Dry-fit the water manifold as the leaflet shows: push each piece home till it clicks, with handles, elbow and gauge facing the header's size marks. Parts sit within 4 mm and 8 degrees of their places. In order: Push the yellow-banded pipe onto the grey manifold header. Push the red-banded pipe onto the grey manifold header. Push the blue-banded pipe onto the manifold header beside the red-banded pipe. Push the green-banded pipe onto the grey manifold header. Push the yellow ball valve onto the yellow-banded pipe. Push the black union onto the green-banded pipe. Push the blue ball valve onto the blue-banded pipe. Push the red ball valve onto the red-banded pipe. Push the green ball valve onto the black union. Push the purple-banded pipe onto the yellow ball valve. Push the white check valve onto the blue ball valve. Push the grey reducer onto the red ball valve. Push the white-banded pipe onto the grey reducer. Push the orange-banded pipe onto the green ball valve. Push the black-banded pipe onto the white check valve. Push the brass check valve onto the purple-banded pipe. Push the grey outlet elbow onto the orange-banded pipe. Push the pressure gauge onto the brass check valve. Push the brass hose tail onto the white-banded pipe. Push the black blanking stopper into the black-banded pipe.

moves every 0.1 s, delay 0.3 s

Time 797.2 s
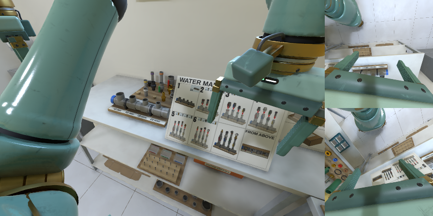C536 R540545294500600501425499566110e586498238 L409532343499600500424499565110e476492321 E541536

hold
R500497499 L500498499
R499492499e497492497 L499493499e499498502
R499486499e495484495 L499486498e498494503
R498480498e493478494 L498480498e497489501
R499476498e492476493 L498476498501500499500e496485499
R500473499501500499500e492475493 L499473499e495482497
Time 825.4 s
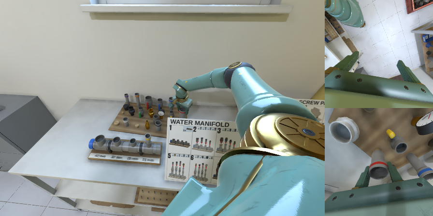C540 R535634407516597520422500562047e568546348 L371531155500600499430499428110e400501217 E454540

R450485477499486499500
R447490475500486500500
R448492475500486501500e474492506
R449492475499486501500
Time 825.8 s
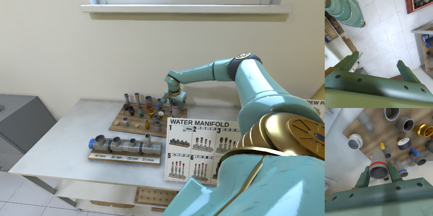C540 R518622399513597522413501549047e565540349 L371531155500600499430499428110e400501217 E454540

R448492475499486500500
R448492475500486500500
R448492475500486500500
R449492475500486501500
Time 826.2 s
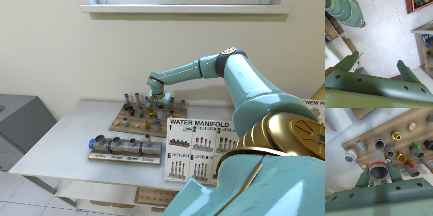C540 R495619389508597524404501530047e553538351 L371532155500600499430499428110e400501217 E454540

R449493475500486501500
R449492475500485501500
R449492475500486500500
R448492475500486500500
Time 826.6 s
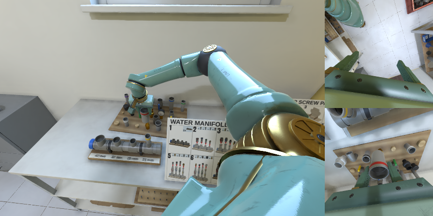C540 R473615378503597526400500509047e538536351 L371532156500600499430499428110e400501217 E454540

R448492475500486501500
R449492475500486501500
R448492475500485500500
R448492475500485500500
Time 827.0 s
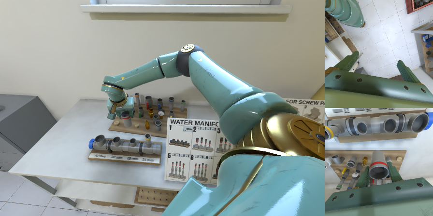C540 R451612367497597526401501488047e520535348 L371532155500600499430499428110e400501217 E454540

R450494476500486501500
R456498478500488501500
R473505487500493501500
R491510496
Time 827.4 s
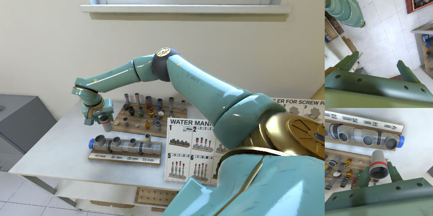C540 R429609357492597524406501467047e502536339 L371532156500600499430499428110e400501217 E454540

R501509500
R502503501
hold
hold
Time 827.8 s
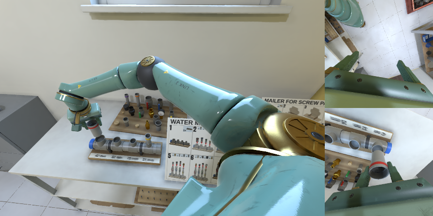C540 R422612353490597524408500461047e496539335 L371532155500600499430499428110e400501217 E454540

R500509498501499500500
R499518496
R499520496
R499515499
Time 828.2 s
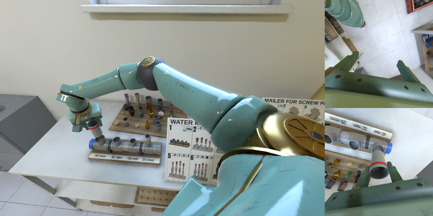C540 R422614353490597524408500461047e496540335 L371532156500600499430499428110e400501217 E454540

R501514500
R501513500
R500515499
R500514499
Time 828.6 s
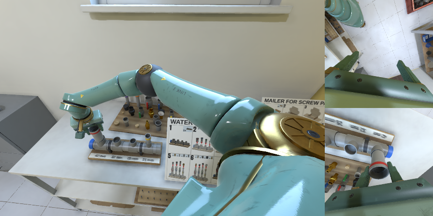C540 R421621353490596525408501461047e495545334 L371532156500600499430499428110e400501217 E454540

R500508498
hold
hold
R500502499
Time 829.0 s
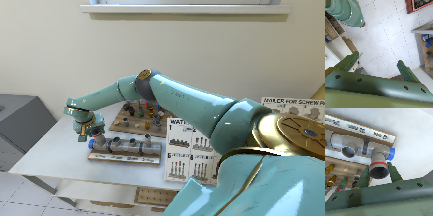C540 R421625353490596525408500461047e494548334 L371532156500600499430499428110e400501217 E454540

R501498500
R501497500
hold
hold
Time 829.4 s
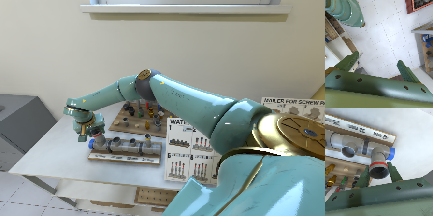C540 R421625353490596525408500461047e495547334 L371532155500600499430499428110e400501217 E454540

R500497499500500500517
hold
hold
R501500500
R501492500
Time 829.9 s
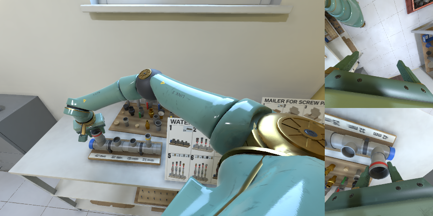C540 R421625353490596525408500461064e495547334 L371531155500600499430499428110e400501217 E454540

R501478500
R509472507501501500490
R523479520503502501500
R536490532504503501500
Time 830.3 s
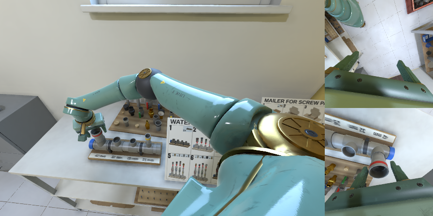C540 R421622353490596525408500461064e495544335 L371532155500600499430499428110e400501217 E454540

R542497537504504501500
R544502539505504501500
R544505538505504501500
R544506538506504501500
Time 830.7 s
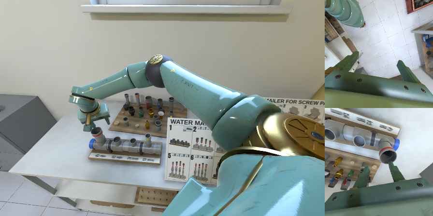C540 R432615362489595529407501463054e508538343 L371532155500600499430500428110e400501217 E454540

R544506538506504501500
R544506538505504501500
R543506538505505501500
R544506538505505501500
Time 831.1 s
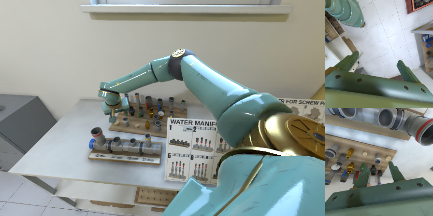C540 R451617379489592538405502469054e524538349 L371532155500600499430500428110e400501217 E454540

R543505538506504501500
R543505538506504501500
R544506538505504501500
R544506538505504501500
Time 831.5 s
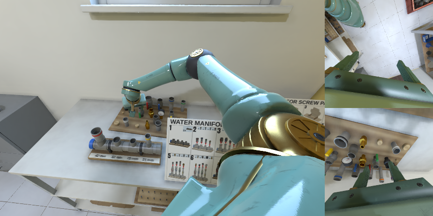C540 R469620395491589545403502476054e538540352 L371532155500600499430500428110e400501217 E454540

R543506538506504502500
R543505537506504502500
R544505538506504501500
R544505538506504501500
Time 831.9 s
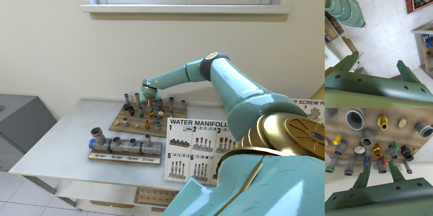C540 R488622412492585552402502482054e549543352 L371532155500600499430499428110e400501217 E454540

R544506538506504501500
R540505535505504502500
R533503529504504501500
R522502519503502501500
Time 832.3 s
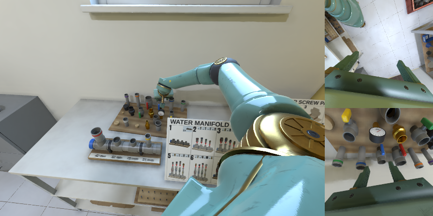C540 R507625428494580560401501488054e556547351 L371532155500600499430500428110e400501217 E454540

R509500509502501501500
hold
hold
hold
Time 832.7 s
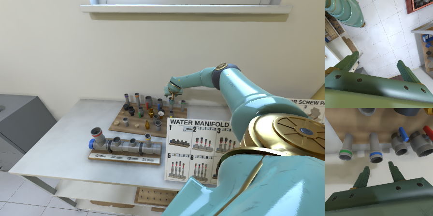C540 R519627439495577564400500492054e557550350 L371531155500600499430499428110e400501217 E454540

hold
hold
R499500499
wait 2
R501500500
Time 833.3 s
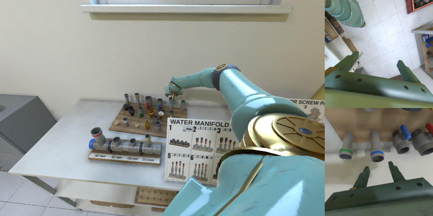C540 R519626439495577564400500492054e556550350 L371532155500600499430499428110e400501217 E454540

hold
R500502500
R500512500
R501522501
R501524501
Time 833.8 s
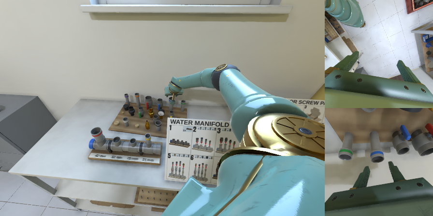C540 R519627439495577564400500492054e556550350 L371532156500600499430499428110e400501217 E454540

R500519500
R500510499
hold
hold
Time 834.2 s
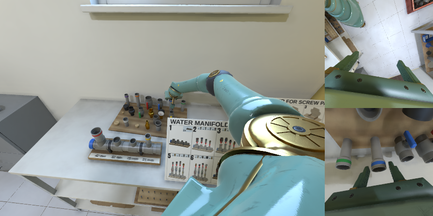C540 R519636439495577564400500492054e552556350 L371531155500600499430499428110e400501217 E454540

R500500500500500500460
R500500500500500500460
R500500500500500500460
R501499500500500500490
R501497499500500500490
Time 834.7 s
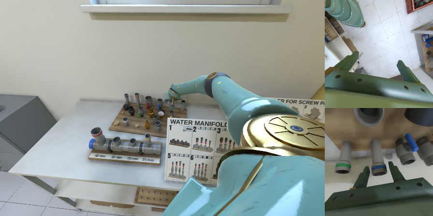C540 R519637439495577564400500492037e551557350 L371532155500600499430499428110e400501217 E454540

R500486500500500500490
R499474499
R493464491500501500500
R486461482500502500500
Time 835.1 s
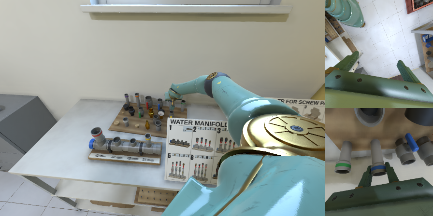C540 R519636439495577564400500492036e552556350 L371532155500600499430499428110e400501217 E454540

R477464473500504500500
R472472467500505500500
R468479463500505499500
R467485461500505499500
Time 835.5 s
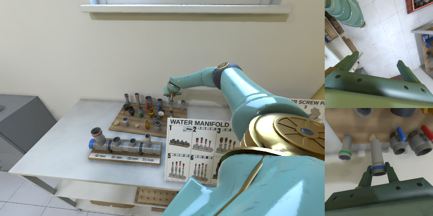C540 R515621434496576564400500494036e559545350 L371532155500600499430499428110e400501217 E454540

R466489460500506500500e482487503
R466492460500506500500
R465492459500506500500
R466493460499506500500
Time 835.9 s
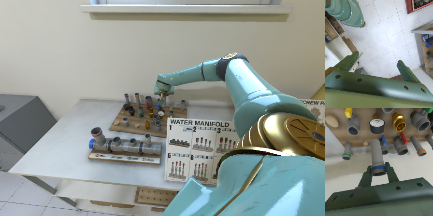C540 R501613418501576565400500502036e556540351 L371532156500600499430499428110e400501217 E454540

R465492459499506500500
R465493459500505500500
R465493459500505499500
R466492459500506499500
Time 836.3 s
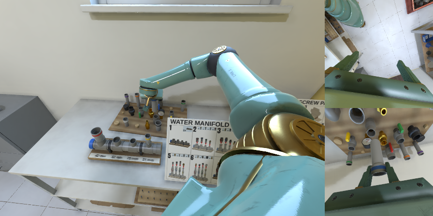C540 R487610402507576564401500510036e545536352 L371531155500600499430499428110e400501217 E454540

R466492459500506500500
R466492460500505500500
R466492460500505500500
R466492460500506500500
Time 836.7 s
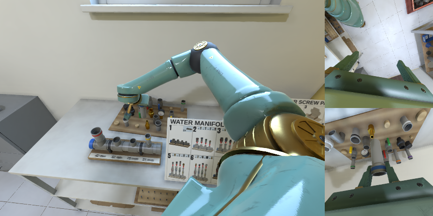C540 R472606384512576564402500518036e528532350 L371531155500600499430499428110e400501217 E454540

R466492460500506500500
R467493461500505500500
R469496463500504500500
R473500467500504500500
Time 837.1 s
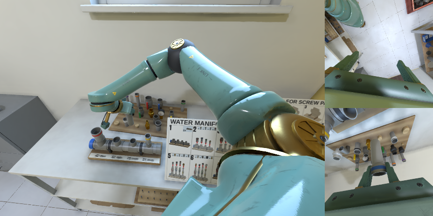C540 R457603367517576562404500527036e510530343 L371531155500600499430499428110e400501217 E454540

R483506480
R494510493
R501508500499500501500
hold
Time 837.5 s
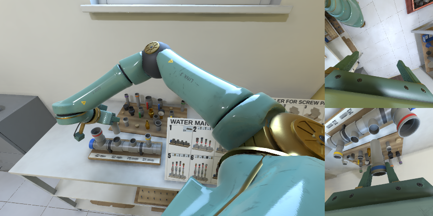C540 R445602352522576561406501533036e496532335 L371531155500600499430499428110e400501217 E454540

hold
hold
R501509500501500500500
R502518501501500499500
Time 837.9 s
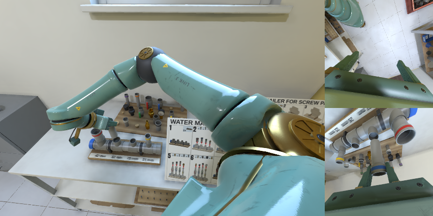C540 R444605352521577560406500533036e496533335 L371531155500600499430499428110e400501217 E454540

R502520501e498517500
R500516500
R501515499
R501514500
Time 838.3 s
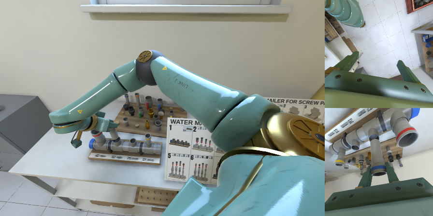C540 R445610352522576561406501533036e495537334 L371531155500600499430499428110e400501217 E454540

R500514500
R500514500
R500509500
hold
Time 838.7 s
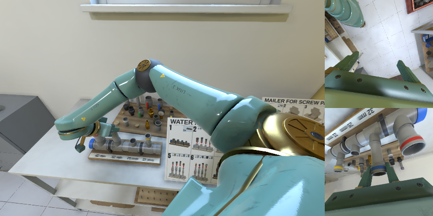C540 R445616352522576561406501533036e494542334 L371531155500600499430499428110e400501217 E454540

hold
R500502500
R500498499
R500497499
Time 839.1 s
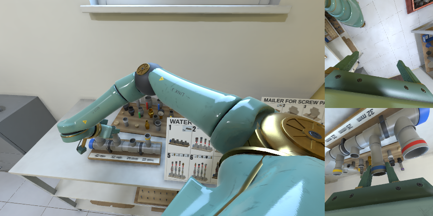C540 R444618353522576561406500533036e494543334 L371531155500600499430499428110e399501217 E454540

hold
hold
R499497499500500500500
hold
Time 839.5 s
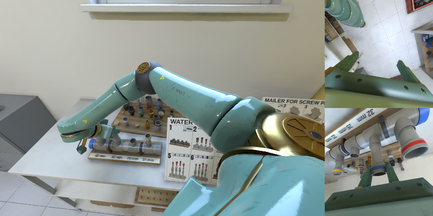C540 R445618352522576561406500533036e495542334 L371531155500600499430499428110e400500216 E454540

R499497499500500500518
hold
hold
hold
R501497500
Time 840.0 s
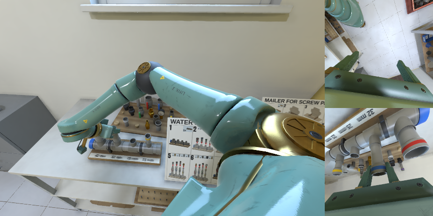C540 R445617352521576561406500533051e495542334 L371531155500600499430499428110e400500217 E454540

R502485501
R505474503500500500494
R518477515499499500500
R532489527498499500500
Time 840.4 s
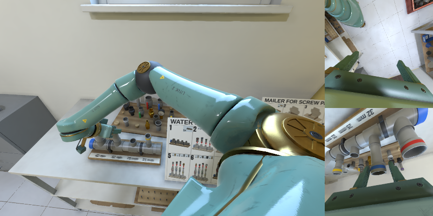C540 R445616352522576561406500533054e495540334 L371531155500600499430499428110e400501217 E454540

R541500535497499500500e545497526
R542506537497498501500
R542510536497498501500
R542510535498498500500
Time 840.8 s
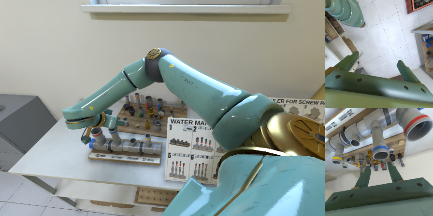C540 R454609360520577560405501532048e508534343 L371531155500600499430500428110e400500217 E454540

R542510535498498500500
R542510536497498501500
R542510536497498501500
R543510536497498501500
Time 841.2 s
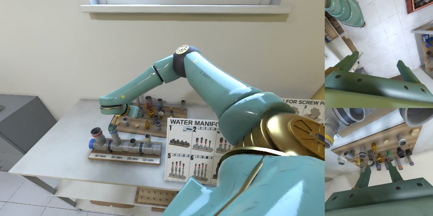C540 R472613376518580558404501528048e528536350 L371532155500600499430500428110e400501217 E454540

R542510535498498501500
R542510535498498501500
R542510536498498501500
R542509536498498501500
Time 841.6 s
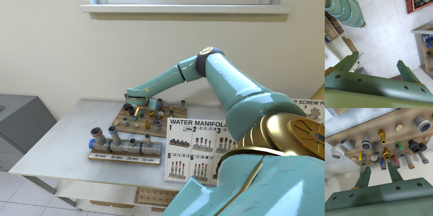C540 R490617391515583555403501525048e547539352 L371532155500600499430500428110e400501217 E454540

R542509535497498500500
R542509536497498500500
R541510536498498501500
R542510537498498501500
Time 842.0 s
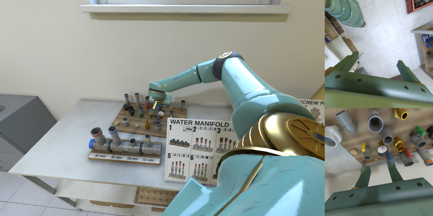C540 R508622407512584552403501522048e560542350 L371532155500600499430500428110e400501217 E454540

R543510536498498501500
R540509535498498501500
R535507530498499501500
R526505523499499501500
